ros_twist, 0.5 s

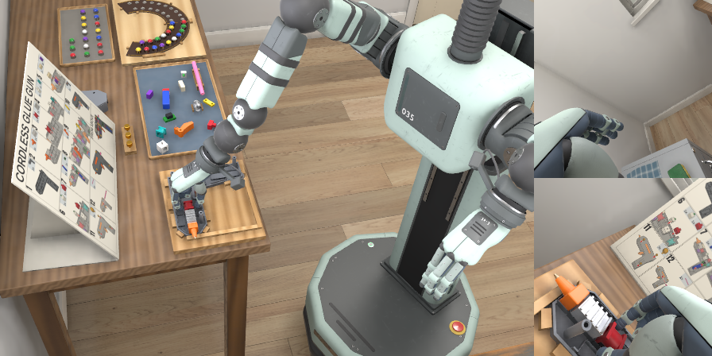R 565 -225 38, 0 1 -100, 92 -40 0, 13, tips 13 21 105, 13 58 106, 6 36 58, -9 34 52. L 419 310 305, 0 0 -100, -100 0 0, 81, tips 13 10 103, 18 -89 104, 3 -89 105, -11 -90 102. Base. Camera 1007 569 1096, -44 -53 -73, -80 60 4

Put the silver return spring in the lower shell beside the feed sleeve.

right_twist: {linear: {x: -0.038, y: -0.051, z: 0.063}, angular: {x: 0.00, y: 0.00, z: 0.00}}
right_gripper: {position: 0.016}
right_thumb: {thumb_x: -0.002, thumb_y: -0.003, thumb_z: 0.000}
right_index: {index_x: 0.000, index_y: 0.003, index_z: 0.000}
right_middle: {middle_x: -0.002, middle_y: -0.001, middle_z: 0.003}
right_ring: {ring_x: 0.000, ring_y: 0.000, ring_z: 0.003}
left_twist: {linear: {x: 0.000, y: 0.001, z: 0.000}, angular: {x: 0.00, y: 0.00, z: 0.00}}
left_gripper: {position: 0.081}
left_thumb: {thumb_x: 0.000, thumb_y: 0.000, thumb_z: 0.000}
left_index: {index_x: 0.000, index_y: 0.000, index_z: 0.000}
left_middle: {middle_x: 0.000, middle_y: 0.000, middle_z: 0.000}
left_ring: {ring_x: 0.000, ring_y: 0.000, ring_z: 0.000}
cmd_vel: {linear: {x: 0.000, y: 0.000}, angular: {z: 0.000}}
